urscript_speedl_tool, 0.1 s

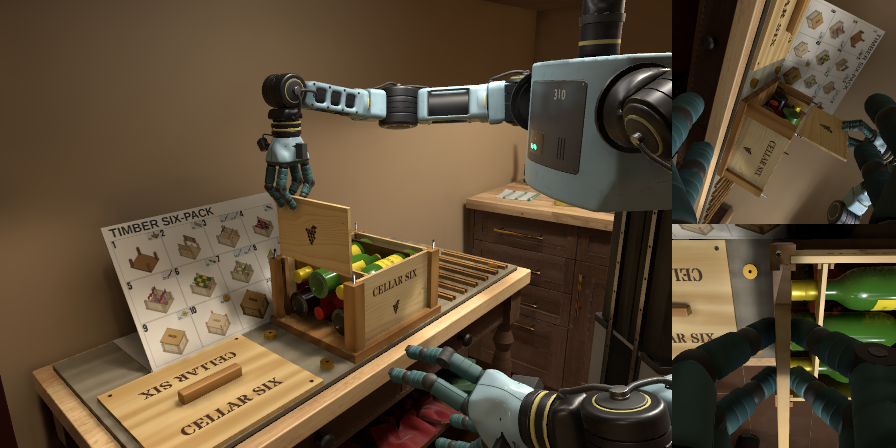R -102 228 993, -1 100 0, 70 0 72, 1, tips 19 -8 130, 19 9 130, -19 9 130, -19 -9 130. L 103 368 512, -63 31 71, -48 -87 -4, 100, tips 19 58 131, 19 -58 131, -19 -58 131, -19 58 131. Base. Camera 533, -1 27 96, 100 3 0

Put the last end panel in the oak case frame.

speedl(in_tool([0.000, -0.001, 0.024, 0.00, 0.00, 0.00]), a=5) # right
rq_move(255) # right
set_thumb([0.000, 0.000, 0.000]) # right
set_index([0.000, 0.000, 0.000]) # right
set_middle([0.000, 0.000, 0.000]) # right
set_ring([0.000, 0.000, 0.000]) # right
speedl(in_tool([0.000, 0.000, 0.000, 0.00, 0.00, 0.00]), a=5) # left
rq_move(27) # left
set_thumb([0.000, 0.000, 0.000]) # left
set_index([0.000, 0.000, 0.000]) # left
set_middle([0.000, 0.000, 0.000]) # left
set_ring([0.000, 0.000, 0.000]) # left
set_base([0.000, 0.000, 0.00])
